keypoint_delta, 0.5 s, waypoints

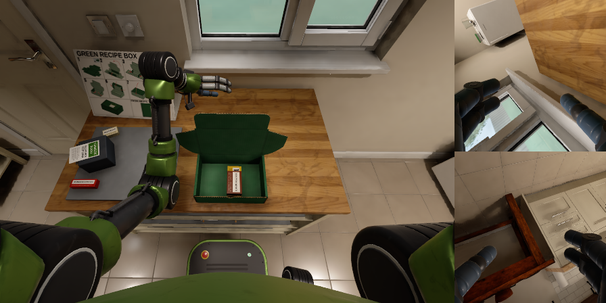R 236 892 -225, 35 55 -76, 92 -36 17, 79, tips 0 -49 145, 12 48 146, -12 47 147. L -24 486 525, 85 47 24, -53 74 41, 70, tips 0 44 145, 12 -43 147, -12 -43 147. Base. Head 0 60. Camera 1597, 0 87 50, 100 0 0

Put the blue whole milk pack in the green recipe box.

R500500500504499501496502499i500500501m500499500 L382530506434552474446606414t500500500i500500500m500500500 B500500500 E500500
